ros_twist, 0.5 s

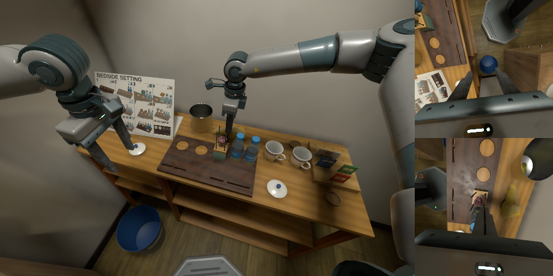R 608 -126 175, 0 0 -100, 93 -36 0, 2. L 421 218 277, 0 0 -100, -93 36 0, 68. Base. Camera 135 -5 654, 67 -5 -74, -7 -100 0

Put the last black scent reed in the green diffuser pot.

right_twist: {linear: {x: 0.000, y: -0.001, z: 0.000}, angular: {x: 0.00, y: 0.00, z: -0.01}}
right_gripper: {position: 0.000}
left_twist: {linear: {x: 0.000, y: 0.000, z: 0.000}, angular: {x: 0.00, y: 0.00, z: 0.00}}
left_gripper: {position: 0.068}
cmd_vel: {linear: {x: 0.000, y: 0.000}, angular: {z: 0.000}}
